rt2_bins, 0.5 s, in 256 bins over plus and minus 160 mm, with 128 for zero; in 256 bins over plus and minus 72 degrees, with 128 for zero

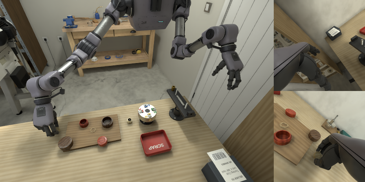R 554 -652 35, 0 0 -100, 100 0 0, 22, tips 15 29 124, 22 66 125, 5 65 124, -11 40 61, -27 38 56. L 618 176 218, 0 0 -100, -100 0 0, 96, tips 15 12 123, 26 -105 124, 5 -106 125, -11 -40 66, -27 -38 60. Base. Camera 1016 -390 600, -73 22 -65, 28 96 2

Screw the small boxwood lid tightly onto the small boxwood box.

0 131 162 183 128 128 130 237 129 129 128 128 128 128 128 128 128 128 129 125 128 128 127 128 128 128 128 128 128 0 128 128 128 128 128 128 128 128 128 128 128 128 128 128 128 128 128 128
